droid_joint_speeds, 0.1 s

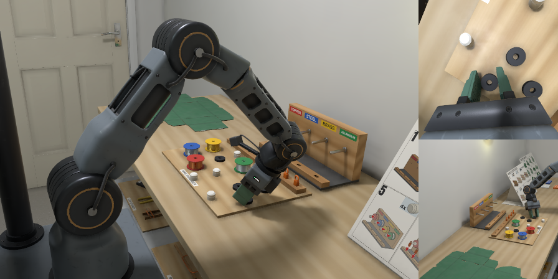R joints -3 32 105 27 65 37, 452 98 828, -33 40 -86, 77 64 0, 33. Torso joints 402. Base. Camera -4 -639 1314, 40 84 -37, 90 -43 2

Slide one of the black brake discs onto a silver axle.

[0.04, -0.15, 0.06, 0.14, -0.10, -0.30, 0.99, 0.000, 0.000, 0.000, 0.00]
